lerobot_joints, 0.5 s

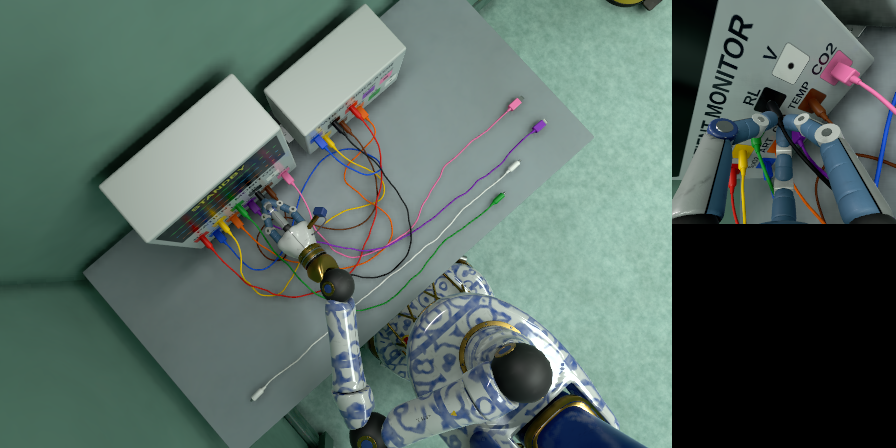R joints -84 108 -86 119 163 41 121, 654 159 105, 95 0 -31, -31 1 -95, 5, tips 0 -16 146, 6 4 148, -7 4 147. Torso joints 564. Base. Camera 454 126 1274, 6 -5 -100, -66 -75 0
{"j1.pos": -83.8, "j2.pos": 107.9, "j3.pos": -85.6, "j4.pos": 118.5, "j5.pos": 163.0, "j6.pos": 41.1, "j7.pos": 121.1, "grip.pos": 4, "thumb_x.pos": 0.0, "thumb_y.pos": -16.5, "thumb_z.pos": 146.0, "index_x.pos": 6.4, "index_y.pos": 3.8, "index_z.pos": 147.7, "middle_x.pos": -6.6, "middle_y.pos": 3.7, "middle_z.pos": 147.0, "t1.pos": 564.2, "forward.pos": 0.0, "left.pos": 0.0, "turn_left.pos": 0.0}

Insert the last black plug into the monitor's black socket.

{"j1.pos": -81.9, "j2.pos": 107.5, "j3.pos": -86.1, "j4.pos": 116.7, "j5.pos": 162.7, "j6.pos": 41.0, "j7.pos": 120.7, "grip.pos": 0, "thumb_x.pos": 0.0, "thumb_y.pos": -7.7, "thumb_z.pos": 142.6, "index_x.pos": -4.6, "index_y.pos": -3.0, "index_z.pos": 140.0, "middle_x.pos": 4.3, "middle_y.pos": -2.5, "middle_z.pos": 140.1, "t1.pos": 564.3, "forward.pos": 0.1, "left.pos": 0.0, "turn_left.pos": 0.0}
